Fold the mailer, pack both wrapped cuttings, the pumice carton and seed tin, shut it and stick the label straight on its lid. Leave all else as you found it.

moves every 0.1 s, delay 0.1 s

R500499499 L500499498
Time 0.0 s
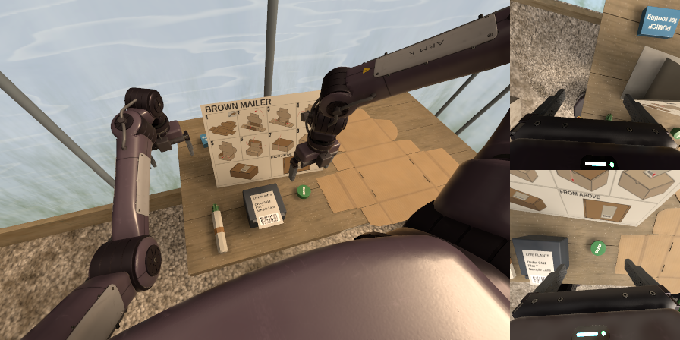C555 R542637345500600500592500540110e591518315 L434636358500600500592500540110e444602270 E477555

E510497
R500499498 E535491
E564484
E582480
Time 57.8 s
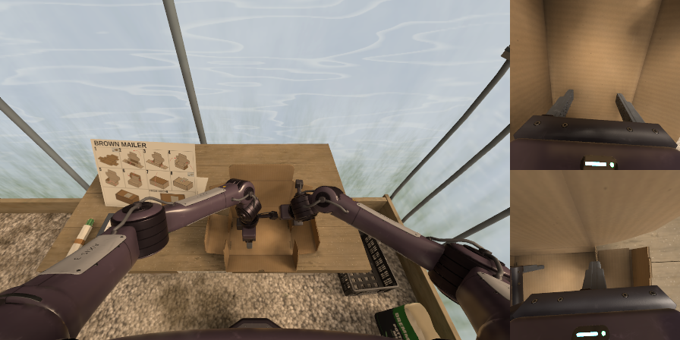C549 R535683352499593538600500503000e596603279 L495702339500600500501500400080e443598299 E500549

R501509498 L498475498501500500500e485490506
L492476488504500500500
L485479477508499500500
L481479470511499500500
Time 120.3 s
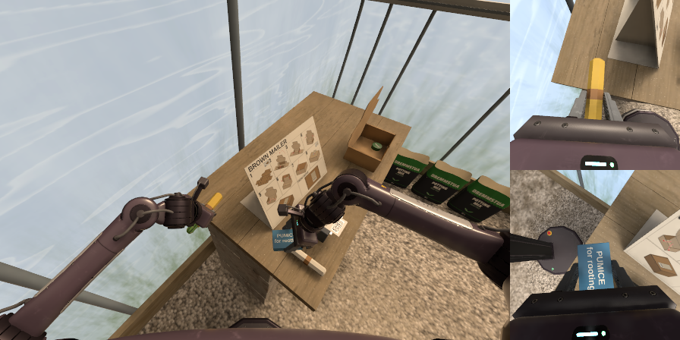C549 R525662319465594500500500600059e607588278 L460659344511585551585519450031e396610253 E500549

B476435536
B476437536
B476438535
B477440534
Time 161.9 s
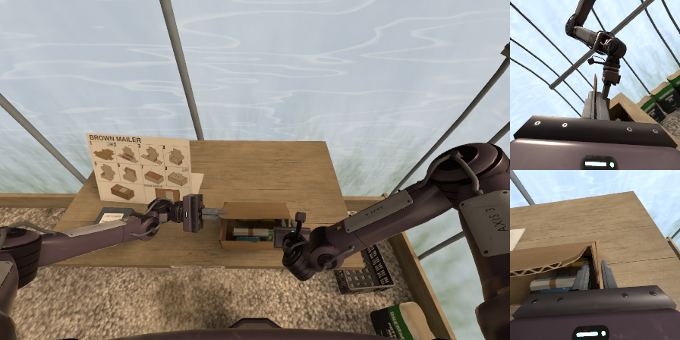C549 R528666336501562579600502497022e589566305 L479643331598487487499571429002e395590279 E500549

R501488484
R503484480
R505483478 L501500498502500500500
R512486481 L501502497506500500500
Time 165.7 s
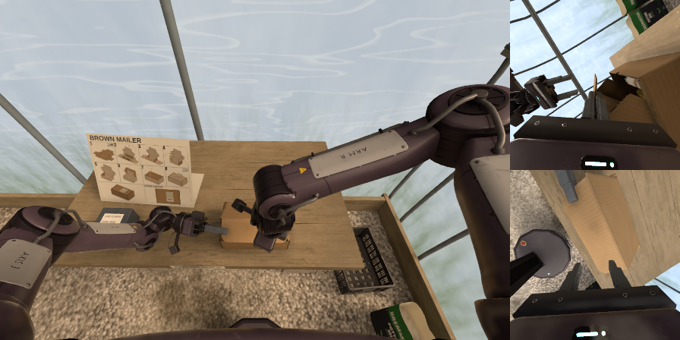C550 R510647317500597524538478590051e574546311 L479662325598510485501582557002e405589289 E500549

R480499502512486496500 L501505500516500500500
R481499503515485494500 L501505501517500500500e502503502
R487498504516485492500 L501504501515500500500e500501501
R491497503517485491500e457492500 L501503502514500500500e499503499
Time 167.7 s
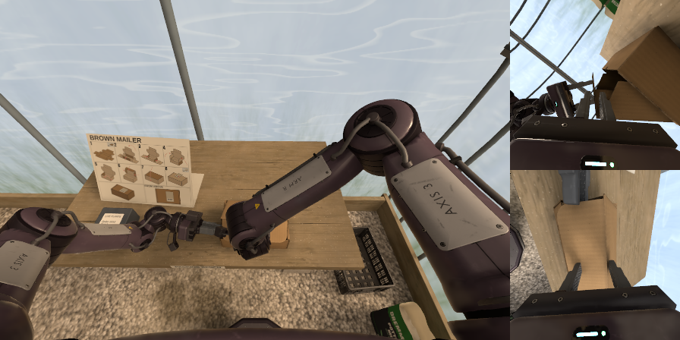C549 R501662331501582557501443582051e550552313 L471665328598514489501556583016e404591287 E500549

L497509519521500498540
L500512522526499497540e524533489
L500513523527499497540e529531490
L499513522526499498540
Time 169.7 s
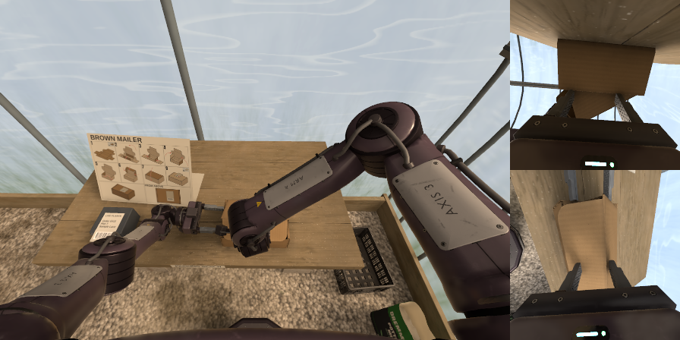C549 R501663334501582557501443582051e552555314 L470678345599510498502500600076e428609285 E500549

R502507513500500500500e508508501
R502506512499500500500e510508501
R502507510497500500500e510507501
R502509506494500500500e509507500
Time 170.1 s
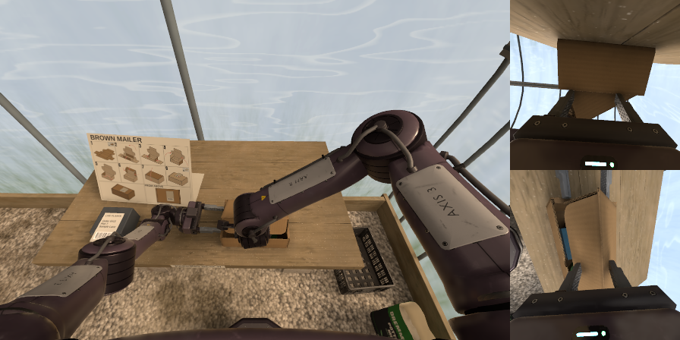C549 R501666338501583555501445583051e556558314 L470678345599510498502500600076e428609285 E500549

R501511502493500500500
R501513499492500501500
R501513498492500501500
R502513497492500500500
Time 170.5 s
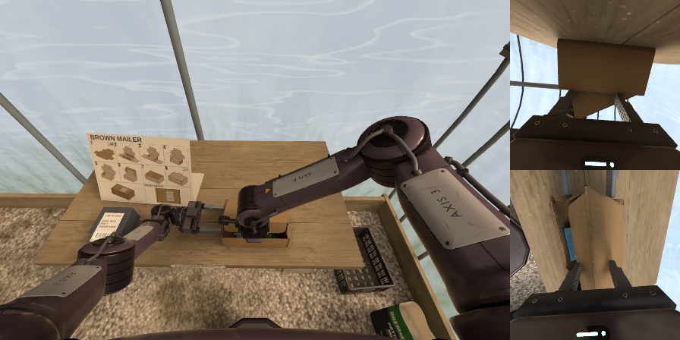C549 R501671338501590544501456590052e558560314 L470677345599510498502500600076e428609285 E500549

R502513496492500500500
R502511494491500500500
R501506488492500500500
R501502481493500500500
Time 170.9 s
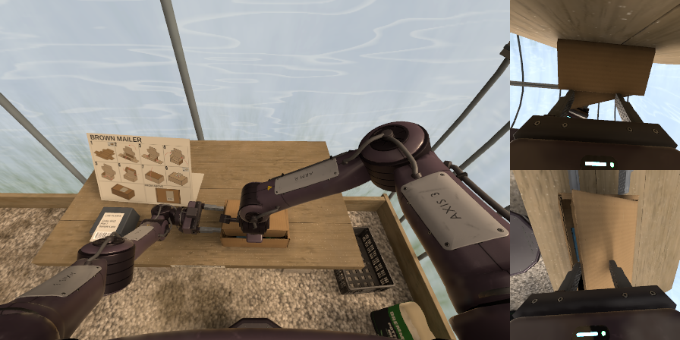C549 R501675335501594534502466594052e559562313 L470677345600510498502500600076e428609284 E500549

R501503479492499500500
R501507481491499500500
R501511487490500500500e497505499 L502501498e488496499
R501513494491500500500 L499494497e472490498
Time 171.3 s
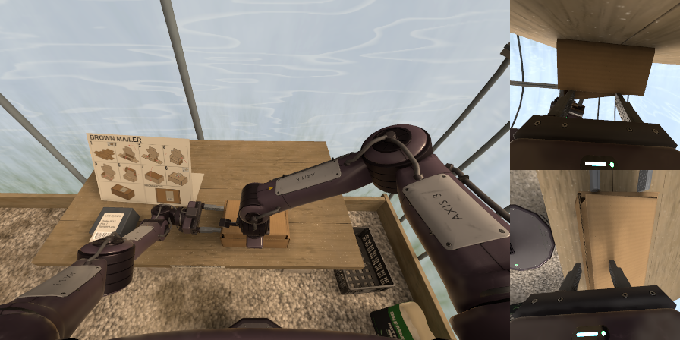C549 R501677328500597524501476597051e559564313 L470677345599510498502500600076e425609284 E500549

R501513498494500500500 L484485496e464486498
R501512498 L468478495e462483496
L469477492e467483496
R501503498 L480480492e476486496
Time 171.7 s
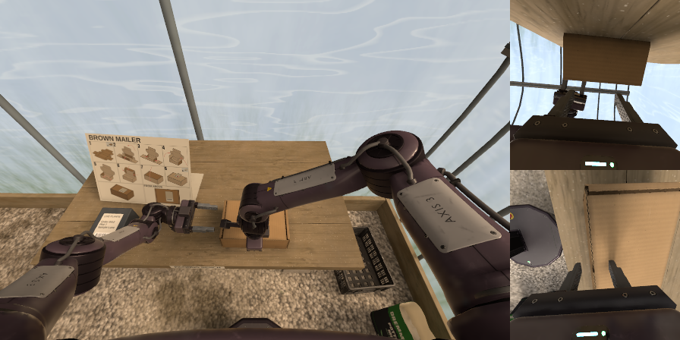C550 R501681327501598517501483598051e559566311 L461671343599512499501500600076e409601281 E500549

L491488494e489493498
Le499499500
hold
hold
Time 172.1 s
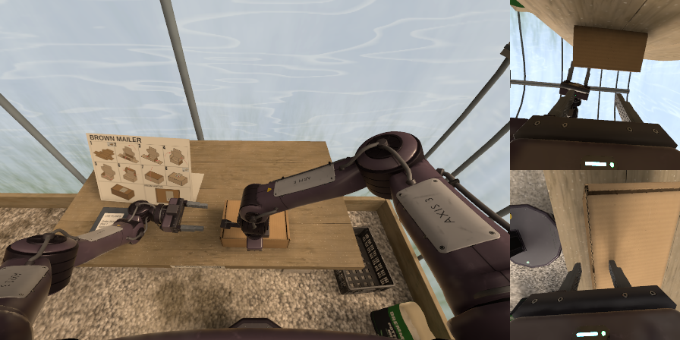C549 R501682328501598518501482598051e559566312 L457667341599512499501500600076e405599281 E500549

hold
hold
L501499499
L501500500
hold
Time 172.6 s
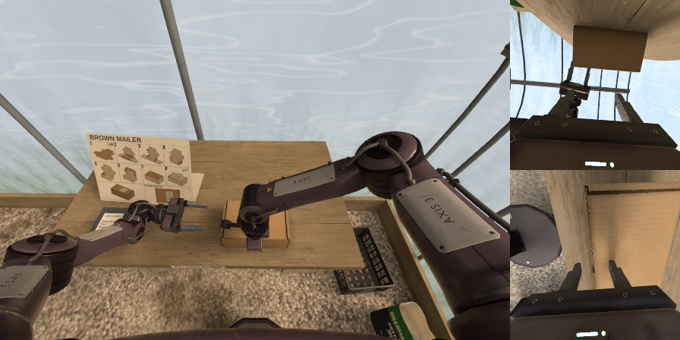C549 R501682327501598518501482598051e559566312 L457667342599512499501500600076e405599281 E500549

hold
hold
R501499498 L491501497496495506500
R501496498 L481504495491489512500
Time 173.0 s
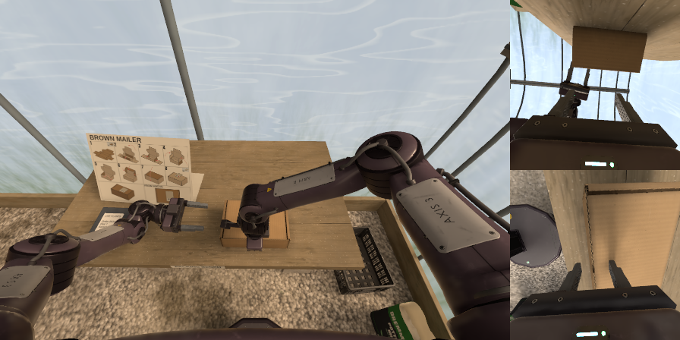C550 R501681327501598517501483598051e558566311 L454668341598519504495505600076e402597280 E500549

R500492498 L476504493489487514500
R500489498 L476504492488487514500e471453503
R502486499 L475505492487485514500e472457495
R502483499 L476506491487484513500e476465489
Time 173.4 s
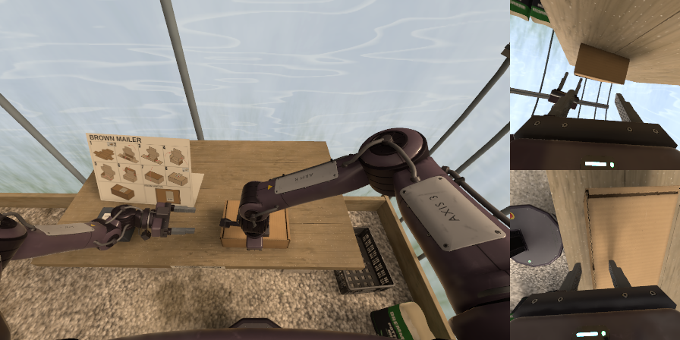C550 R501676327501599517501483599051e560563312 L443671338589540519471520593076e389577280 E500549

R501482499 L476505491487484512500e480472486
R501483500 L476505492487484511460e482477482
R502488504501500500500 L476505492486483509460e483484477
R502494509 L476504492486481507460e485491475
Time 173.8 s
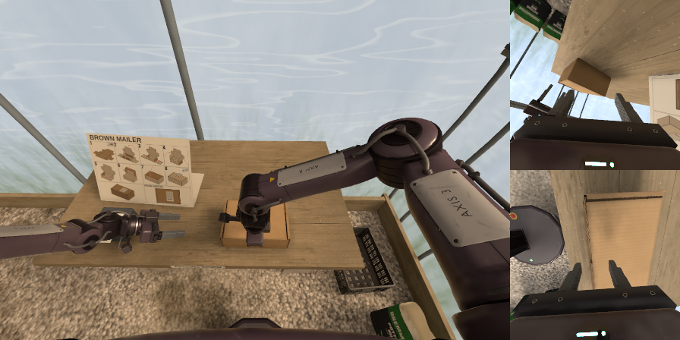C549 R501670328501598518501482598051e562559313 L432673335575558531444532576074e380566272 E500549

R502496510501500500500 L476503492486480507500e487493475
R502496510502500500500 L476503491487480506460e489496475
R503496510 L476503491488480504473e491499475
R503497510501500500500 L475503491488479502500
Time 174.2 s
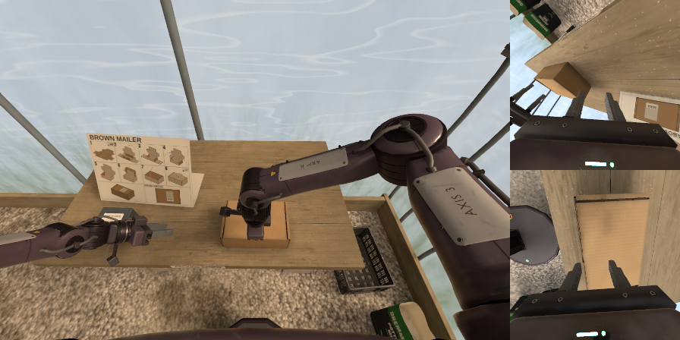C549 R502669333501598519501481598051e562558313 L422675332561569538424539552033e374563259 E500549

R503496510502500500500 L476503492488479501500
R503496510502500500460 L477503492489479500500
R503496510501500500460 L476502491491479499500
R503496510501500500460 L476502491492478497500
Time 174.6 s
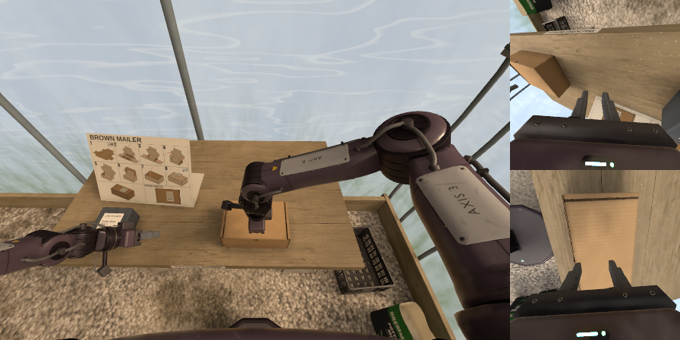C549 R503667338501598521501479598051e563557313 L411676328548576544412545517025e372561252 E500549

R503496509502500500500 L477501492493478496500
R502497509 L477501491494478495500
R503497510501500500463 L477501491496479494500
R503496510502500500500 L477502492497479493500
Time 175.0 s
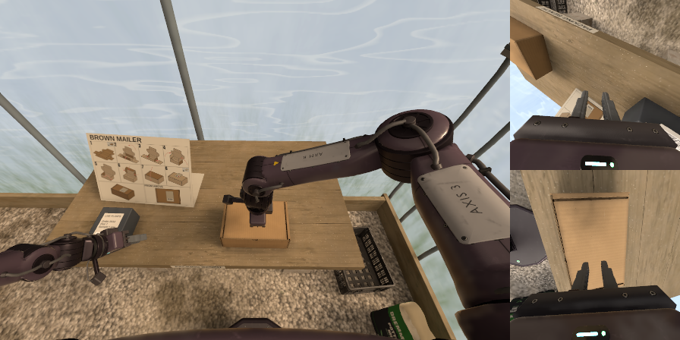C549 R503666343501597523501477597008e563556313 L400677325538577551416552483025e371560246 E500549

R503496510 L477501492498479492500
R503496510501500500500 L477501492499480492500
R503496510501500500500 L477501492501481491500
R503496509502500501500 L477501493504481490500
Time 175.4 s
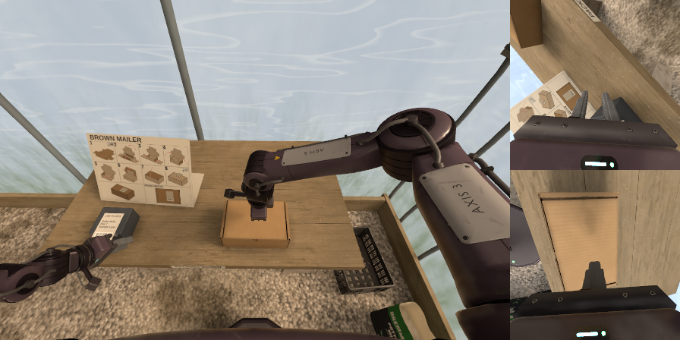C549 R504664348501597525501475597000e563556313 L388678322529572562436564456025e371559244 E500549

R502496510e497496500 L477501493505481490500
R503496510501500500500 L477501493505482490500
R503496510502500500500 L477503495507483490500
R503496509 L477504496509484490500
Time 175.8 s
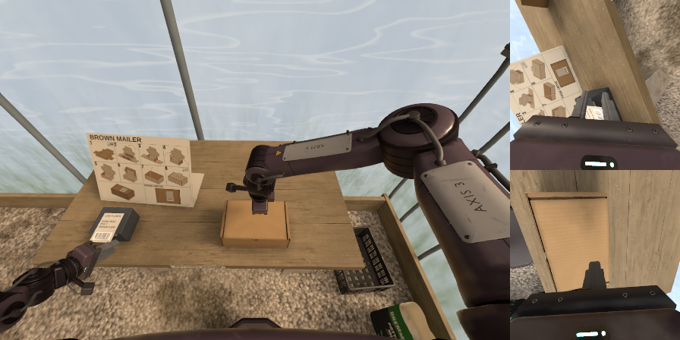C549 R505663353500596527501473596000e563554313 L378680320522564574458575449025e372563245 E500549

R503496510501500500500 L477503496510484490500
R502496510501500500500 L478502496510484490500
R502497507502500500500 L483501497511486490500
R502497504 L488500499512487491500
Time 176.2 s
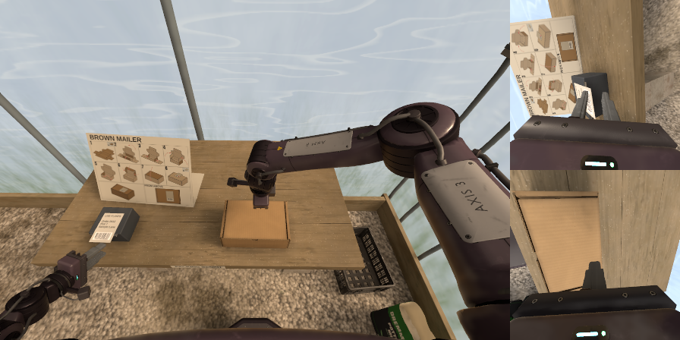C549 R506662357501596529501471596000e563554313 L369681318512549587482587454025e375575248 E500549

R502497503502500500500 L490499499512487491500
R502498503 L491498499511488491500
R502499501 L495499499507492495500
R501499500
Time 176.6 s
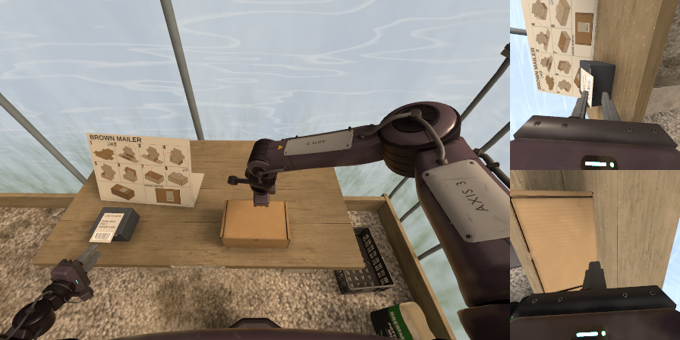C549 R506661359501595531501469595000e563553313 L365681318503534594499594466025e379586248 E500549

hold
L501499499
L501499502
L499500517
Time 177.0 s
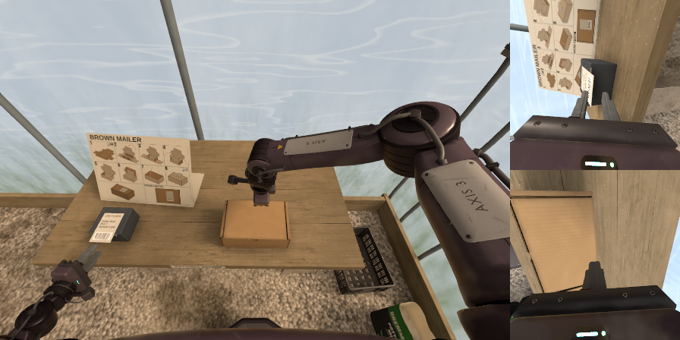C549 R506661359501595531501469595000e563553313 L365681319502534594499594466025e379586248 E500549

L497502531500499500500
L498501527
L500500514499499500475
L501499504500500500500
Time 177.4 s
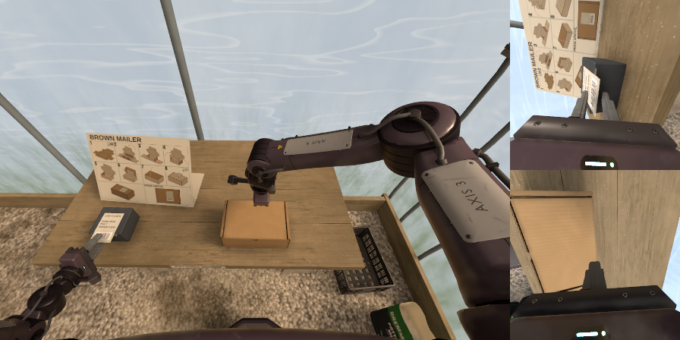C550 R506661359501595531501469595000e563553313 L363682329501534594500594466025e381588251 E500549

L501498499
hold
hold
hold
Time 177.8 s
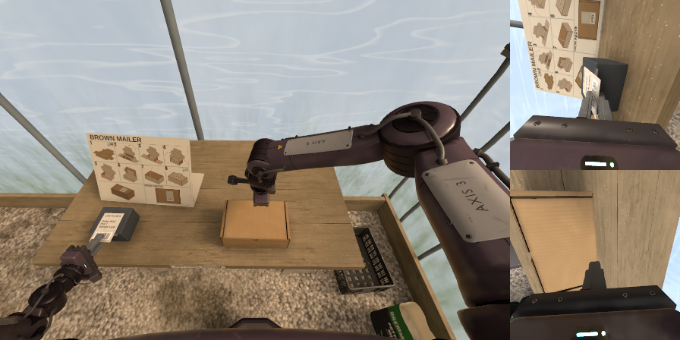C549 R506661359501595531501469595000e563553313 L363681330501533595500595467002e381588252 E500549

hold
hold
L501505498
L501499498
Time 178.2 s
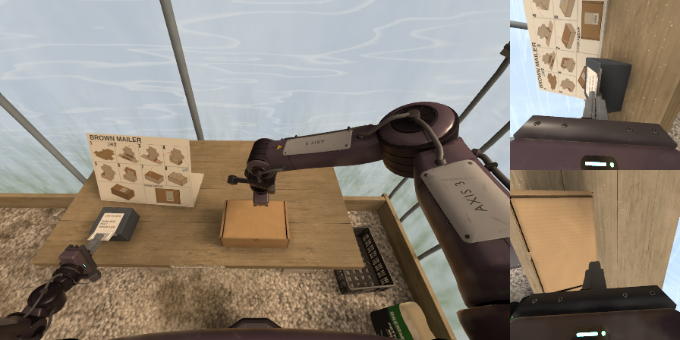C549 R506661359501595531501469595000e562553313 L363681330501532595499595468000e381588252 E500549

L501491498
L501478498
L501469498
L502467497
